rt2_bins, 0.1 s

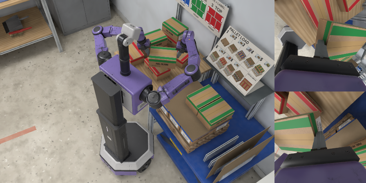R 550 -42 300, -14 20 -97, 58 -78 -24, 0. L 411 141 297, 23 -30 -93, 56 -74 37, 0. Base. Camera -627 -832 1705, 41 44 -80, 72 -70 -2

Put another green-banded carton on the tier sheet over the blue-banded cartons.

0 131 115 128 126 125 138 255 125 109 127 126 127 137 254 128 128 128
